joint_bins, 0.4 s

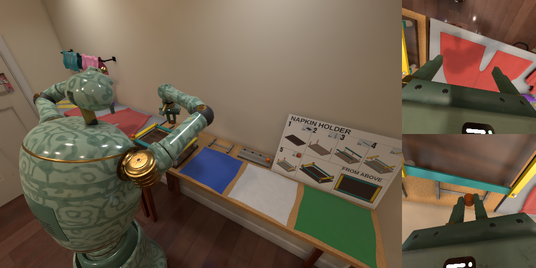R joints 121 17 -91 90 126 -102 82, 574 -24 136, 19 8 -98, -40 92 0, 21. L joints 125 74 -81 118 164 -143 104, 432 355 190, 0 0 -100, 0 100 0, 110. Torso joints 172. Base. Camera -167 -610 687, 73 39 -57, 47 -88 0

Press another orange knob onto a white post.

119 77 138 77 125 127 89 1 128 128 128 128 128 128 128 255 128 128 128 128
